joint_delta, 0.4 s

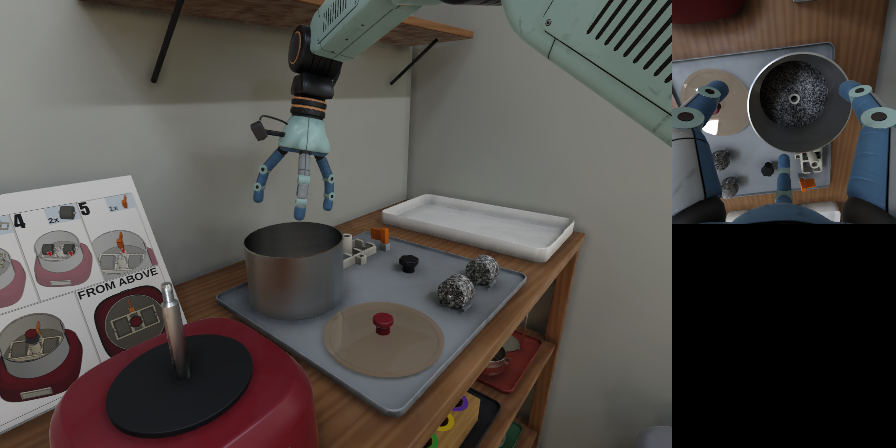R joints 27 40 58 17 76 15, 575 -233 207, 8 19 -98, 69 -72 -8, 133, tips 0 -75 147, 64 37 147, -64 37 147. Torso joints 262. Base. Camera 166 258 385, 52 -79 -33, -84 -54 -2

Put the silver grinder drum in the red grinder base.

R455576414374489614501i501500500m500500500 B500500500
